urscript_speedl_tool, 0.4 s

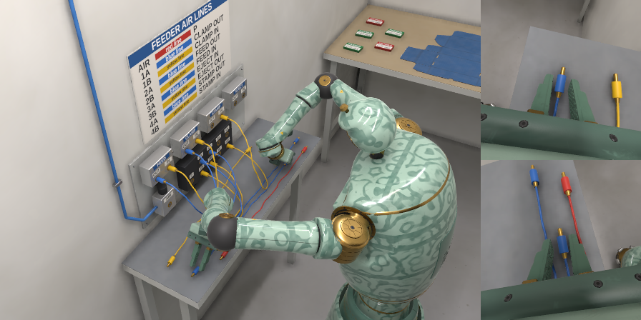R 142 1281 1474, 35 76 54, 85 -1 -53, 24. L -166 1283 979, -34 77 -54, -85 0 53, 24. Base. Camera 1311, -2 66 75, 100 3 0

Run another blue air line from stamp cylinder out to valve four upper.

speedl(in_tool([-0.021, -0.001, 0.023, 0.00, 0.00, 0.00]), a=5) # right
rq_move(200) # right
speedl(in_tool([-0.019, 0.001, 0.023, 0.00, 0.00, 0.00]), a=5) # left
rq_move(200) # left
set_base([0.000, 0.000, 0.000])
